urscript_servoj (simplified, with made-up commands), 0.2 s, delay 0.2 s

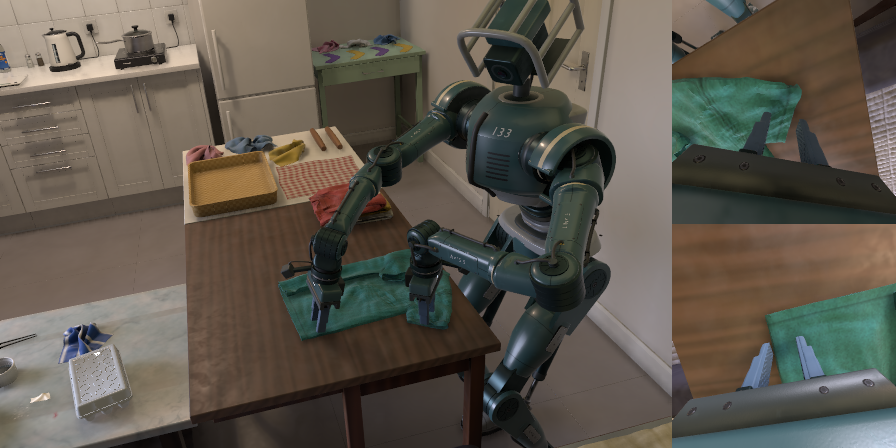R joints 81 -18 -101 27 82 -73 -129, 602 63 813, 21 -6 -98, -6 -100 5, 34. L joints 68 46 -85 119 74 -86 28, 366 150 813, -3 -4 -100, 70 71 -5, 36. Torso joints 350. Base. Camera 890 1117 1656, -28 -83 -48, -93 36 -9
right: servoj([1.4114, -0.3072, -1.7676, 0.4634, 1.4333, -1.2668, -2.2580])
right: rq_move(176)
left: servoj([1.1868, 0.8017, -1.4881, 2.0684, 1.2869, -1.5007, 0.4824])
left: rq_move(171)
set_torso([0.350])
set_base([0.000, 0.000, 0.0000])

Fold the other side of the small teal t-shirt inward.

right: servoj([1.3831, -0.3318, -1.7676, 0.4063, 1.4241, -1.2441, -2.2841])
left: servoj([1.1634, 0.7946, -1.5012, 2.0493, 1.2576, -1.4785, 0.4757])
set_base([0.000, 0.000, -0.0001])
